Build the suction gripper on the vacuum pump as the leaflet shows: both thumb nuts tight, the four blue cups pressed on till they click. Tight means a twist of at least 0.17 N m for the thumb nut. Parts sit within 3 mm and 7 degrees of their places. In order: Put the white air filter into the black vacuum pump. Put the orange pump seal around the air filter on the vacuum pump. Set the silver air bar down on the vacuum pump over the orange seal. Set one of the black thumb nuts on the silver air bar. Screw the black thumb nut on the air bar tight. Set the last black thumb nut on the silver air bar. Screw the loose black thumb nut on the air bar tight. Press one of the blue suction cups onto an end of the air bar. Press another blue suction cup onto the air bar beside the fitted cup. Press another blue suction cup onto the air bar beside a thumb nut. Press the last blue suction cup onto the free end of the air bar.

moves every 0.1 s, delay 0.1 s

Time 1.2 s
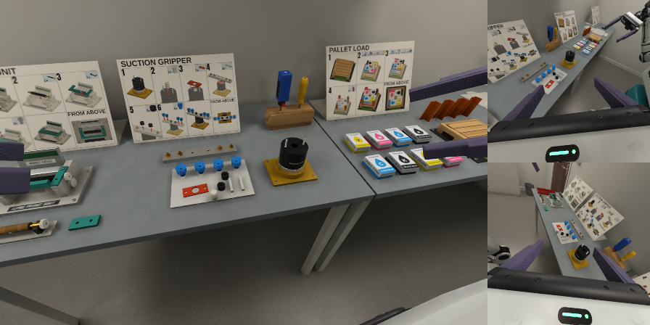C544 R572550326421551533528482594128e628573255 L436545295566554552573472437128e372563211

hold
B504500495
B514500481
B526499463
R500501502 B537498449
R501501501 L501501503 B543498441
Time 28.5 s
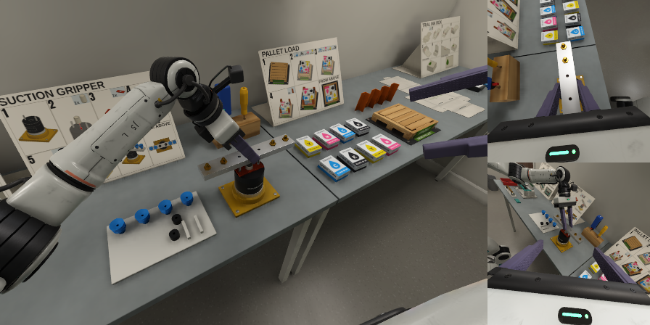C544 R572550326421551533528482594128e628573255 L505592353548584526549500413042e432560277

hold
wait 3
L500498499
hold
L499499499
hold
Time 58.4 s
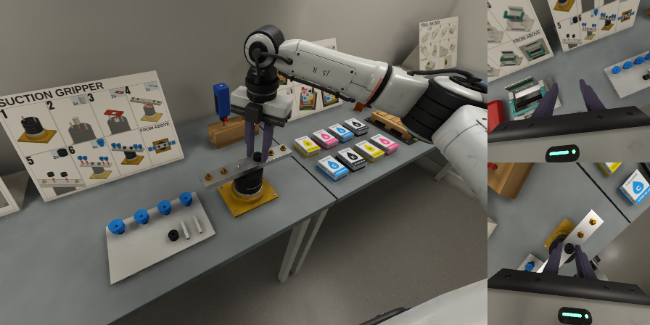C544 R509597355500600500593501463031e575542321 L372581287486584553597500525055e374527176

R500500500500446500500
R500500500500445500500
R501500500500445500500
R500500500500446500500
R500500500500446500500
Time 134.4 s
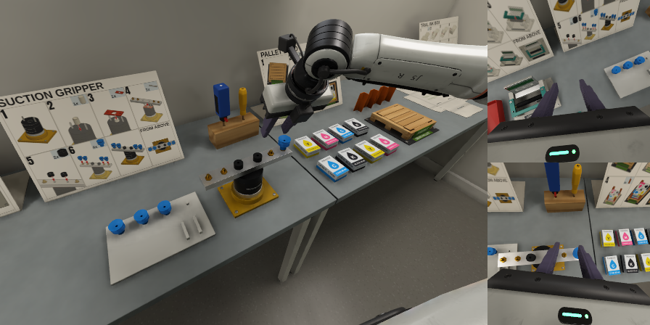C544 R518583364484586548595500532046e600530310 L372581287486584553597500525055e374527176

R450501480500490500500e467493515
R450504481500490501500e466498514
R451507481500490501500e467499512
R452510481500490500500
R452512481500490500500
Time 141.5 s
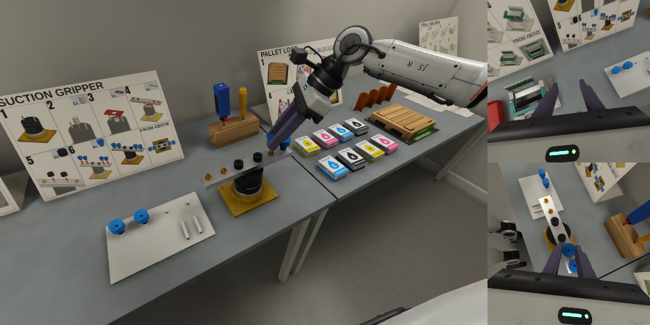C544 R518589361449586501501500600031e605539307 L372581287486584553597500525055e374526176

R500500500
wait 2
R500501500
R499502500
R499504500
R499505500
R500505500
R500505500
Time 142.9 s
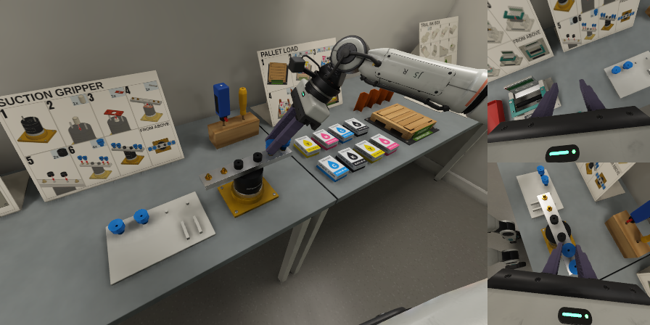C544 R517593361449586501502500600031e605540307 L372581287486584553597500525055e374526176

R501509500
R501511500
R501513500
R501514500
hold
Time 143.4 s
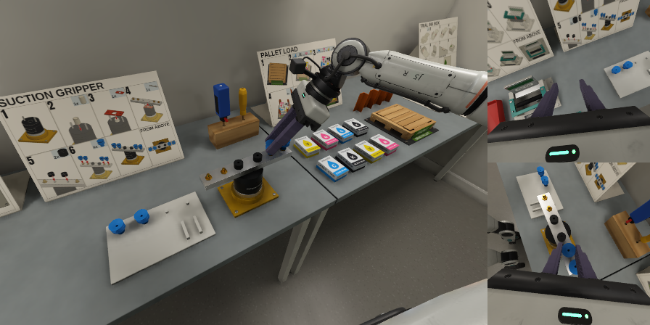C544 R517593361448585502502499600031e606541307 L372581287486584553597500525055e374527176

hold
R501510500
R501506500
R501502500
R501499500
R501498500
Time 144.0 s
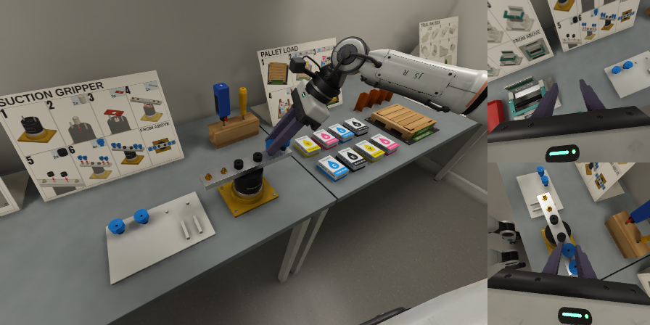C544 R517593361448586501502500600031e605540307 L372581287486584553597500525055e374526176

hold
hold
R500500500
hold
hold
hold
R500500500500500500515
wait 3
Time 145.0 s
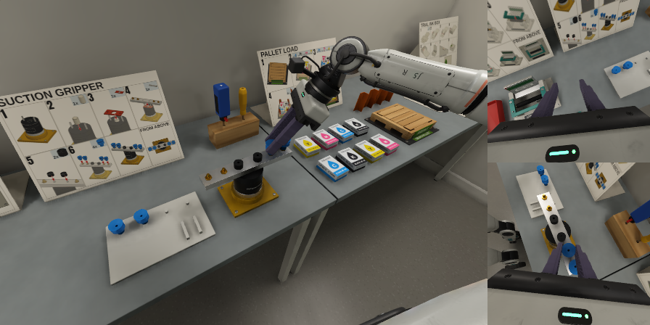C544 R517593361449586501502499600031e605540307 L372581287486584553597500525055e374526176

hold
hold
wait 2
R501491500
R499481499
R488477495
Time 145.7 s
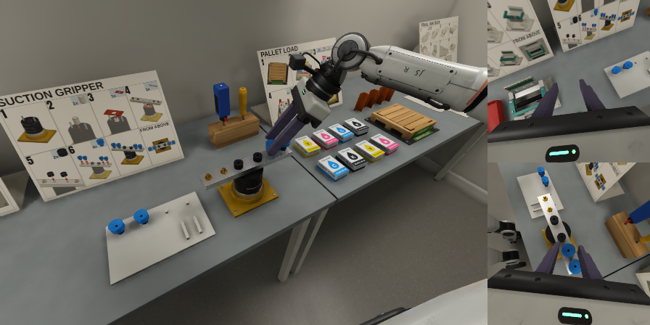C544 R517590361449586501502500600046e605540307 L372581287486584553597500525055e374526176

R474478490
R462485485
R454494481
R451499480
R451500480
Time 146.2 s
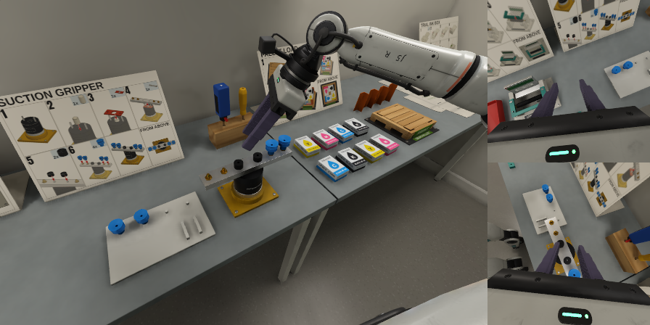C544 R499582353449586501502500600046e598537312 L372581287486584553597500525055e374527176

R451503480e468494514
R451506480
R452510480
R453514480
R454518481
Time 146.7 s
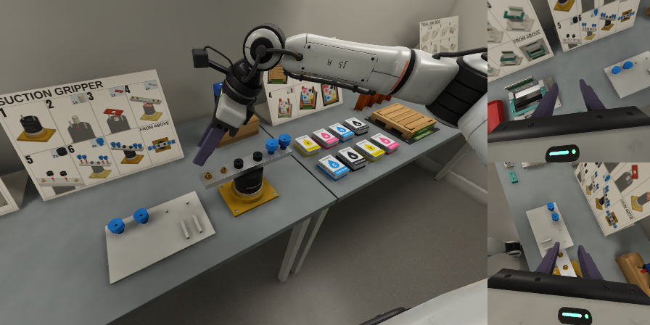C544 R472585342449586501502500600046e580534320 L372580287486584553597500525055e374527176

R455521482
R457523482
R458525482
R458526483
R458527483499499501500
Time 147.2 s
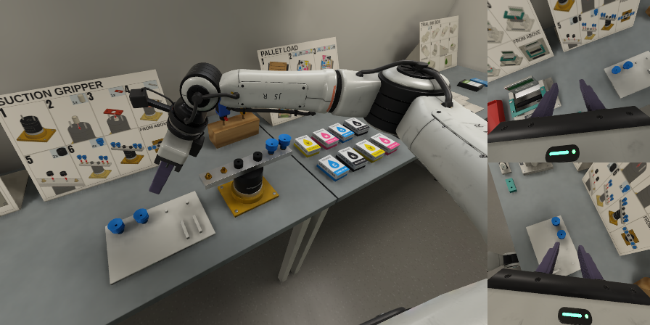C544 R447598331449586501501500600046e558539322 L372580287486584553597500525055e374527176

R463528485e465512495
R470529488
R483524493
R495518498
R500509501
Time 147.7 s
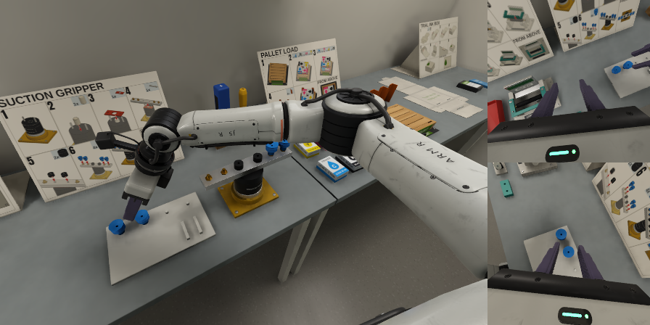C544 R432613325449586500501501600046e541547320 L372582286486584553597500525055e374526176

hold
hold
hold
hold
R500509501
R499518502501501499500
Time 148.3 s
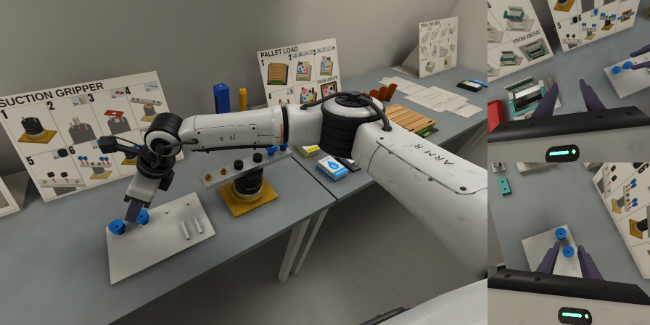C544 R432615325449586500501501600046e541548320 L372582287486584553597500525055e374526176

R499520501
R499516500
R500513500
R500509500
R500505500
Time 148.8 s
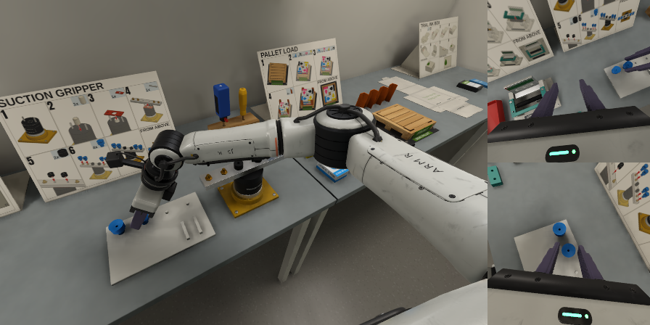C544 R432624326449586501502500600046e539553319 L372582287486584553597500525055e374526176

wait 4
R500500500500500500460
R500500500500500500460
R500500500500500500460
hold
R500500500500500500467
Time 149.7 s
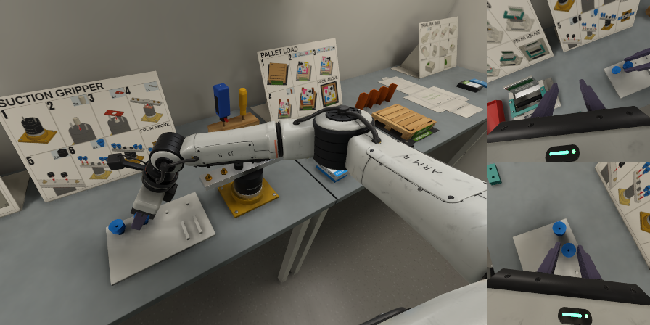C544 R432625326449586501502500600032e539553318 L372582287486584553597500525055e374526176

hold
hold
hold
hold
hold
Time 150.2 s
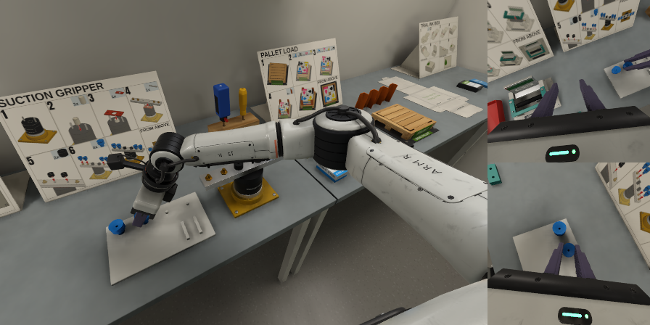C544 R432625326449586501502500600028e539553318 L372582287486584553597500525055e374526176

hold
hold
hold
R500491500
R502481501
R510470504500501500500
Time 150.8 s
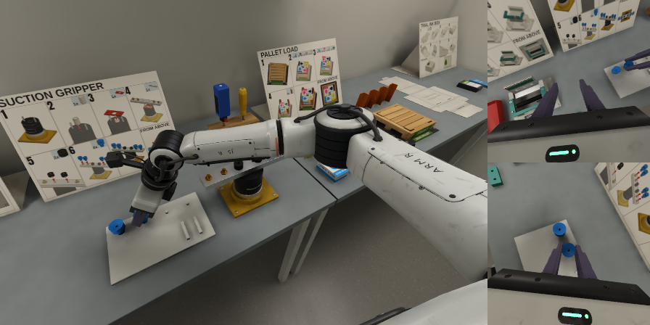C544 R432622326449586501502500600031e540553319 L372582287486584553597500525055e374526176

R518462506500502500500
R524458508500503500500
R528459509499502500500
R530460509499502500500
R532462510499502499500
